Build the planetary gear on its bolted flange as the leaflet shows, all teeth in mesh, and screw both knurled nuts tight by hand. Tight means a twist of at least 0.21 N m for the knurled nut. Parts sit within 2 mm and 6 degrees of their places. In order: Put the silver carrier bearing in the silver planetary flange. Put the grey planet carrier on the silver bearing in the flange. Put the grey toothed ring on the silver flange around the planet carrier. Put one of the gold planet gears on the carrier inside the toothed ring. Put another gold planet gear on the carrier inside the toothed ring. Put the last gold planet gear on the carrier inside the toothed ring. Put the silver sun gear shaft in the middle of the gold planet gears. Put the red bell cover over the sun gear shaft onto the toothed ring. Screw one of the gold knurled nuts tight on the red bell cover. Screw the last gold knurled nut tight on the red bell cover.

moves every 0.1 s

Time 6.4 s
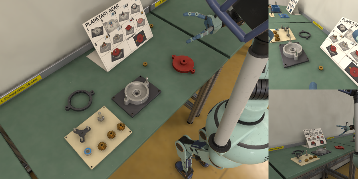C554 R565672463405515474480535592142t500418647i571541647m429541647e615593429

hold
B500502500
B502509500
B504517500
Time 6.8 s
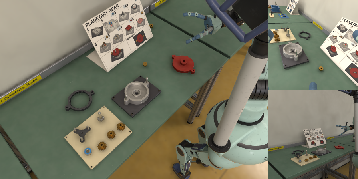C554 R563672462405515474480535592142t500418647i571541647m429541647e614593429

B505524500
B506529500
B506531500
B506530499
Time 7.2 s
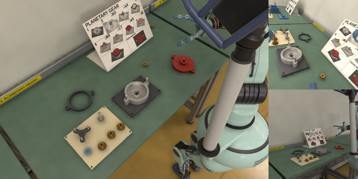C554 R551672458405515474480535592142t500418647i571541647m429541647e603593424

B505527499
B504520500
B502513500
hold
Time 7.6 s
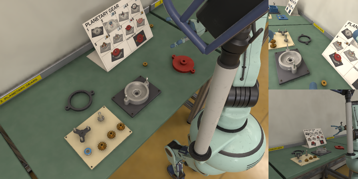C554 R543672454405515474480535592142t500418647i571541647m429541647e594593420

hold
hold
hold
hold
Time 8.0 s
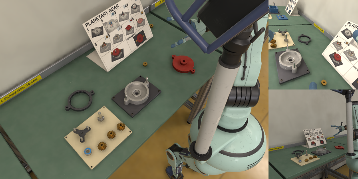C554 R544672455405515474480535592142t500418647i571541647m429541647e594593420

hold
hold
R499500500501499500500t500501500i499500500m501500500
R490500499505493498500t500512500i490494500m510494500
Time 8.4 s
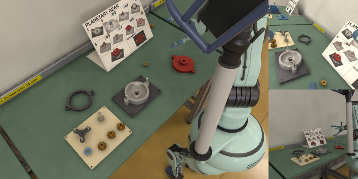C554 R543672454405516472479534592142t500419647i570540647m430540647e594593420

R478500498510486496500
R465499496514481495500t500510499i491495499m509495499
R457500493516477495500t500507499i491495499m509495499
R452501489516475496500t500506500i490495500m510495500
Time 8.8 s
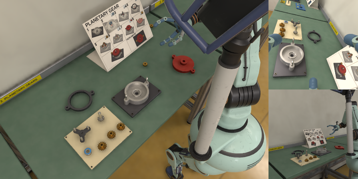C554 R528673451419530450453517586114t500434646i556532646m444532646e587593420

R450501486516475497500t500505500i490494500m510494500
R450502482517475498500t500506500i489494500m511494500
R451503479518475499500t500507500i490494500m510494500
R452503477518476499500t500508500i490494500m510494500
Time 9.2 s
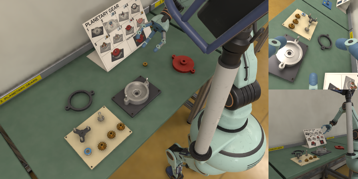C554 R507674442443548433423499564089t500442646i543525647m457525647e575595419

R453503475517476500500t500509500i490494500m510494500
R455504471517476501500t500509500i490494500m510494500
R456505468518477502500t500509500i490494500m510494500
R458504466518477503500t500512500i491495500m509495500
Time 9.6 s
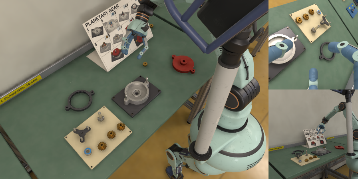C554 R489677429467565432406484530063t500454647i531518647m469518647e563597415

R461505465517477503500t500512500i496497500m504497500
R462506462516477503500t500512500i497498500m504498500
R463507461516478504500t500503500i495497499m505497499
R465507459516478505500t500513496i480489492m520489492
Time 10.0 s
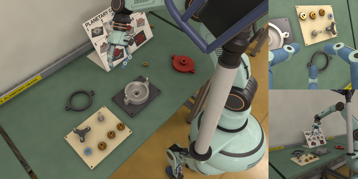C554 R473680413486580441403476492045t500465646i525514646m475514646e553599408

R468508457515478505500t500504499i495497499m505497499
R471508456515478505500t500516495i485491493m515491493
R472509455514479506500t500498502i510506504m490506504
R474510453513479506500
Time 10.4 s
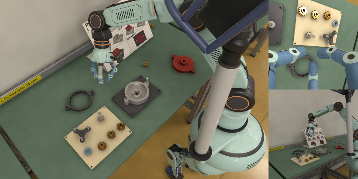C554 R461684393496590457414475455028t500474645i518510644m482510644e544601398

R476511452513479506500
R479512453512479506500t500497501
R481514452511479506500m498501500
R483515452511480506500
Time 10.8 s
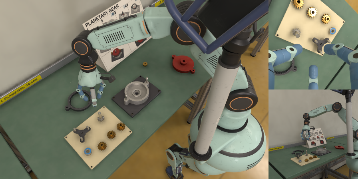C554 R452690373499596473435479427044t500470647i526515647m474515647e537604387

R484516451510480505500
R487519451509481505500
R489522452509481505500
R491526455509482504500
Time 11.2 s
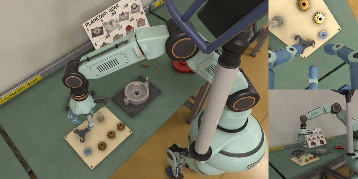C554 R447699353499599487461487409044t500470647i526515647m474515646e530608375

R493531458508483502500
R495535465507485501500
R497537474507488501500
R498531486505491501500
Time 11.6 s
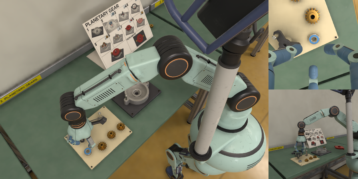C554 R445714339499600497481497402044t500470647i526515647m474515646e524616364

R500524494504494500500
R500514499
R500505500501499500500
hold
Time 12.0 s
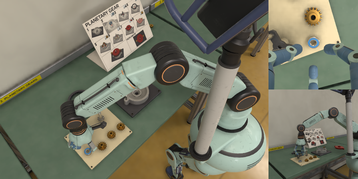C554 R445719339499600500485500401044t500470647i526515647m474515646e521620361

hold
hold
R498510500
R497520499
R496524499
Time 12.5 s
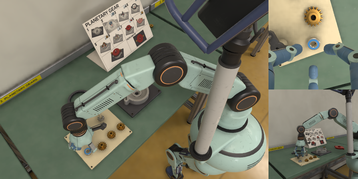C554 R445723338499600500485500401044t500470647i526515647m474515646e520622361

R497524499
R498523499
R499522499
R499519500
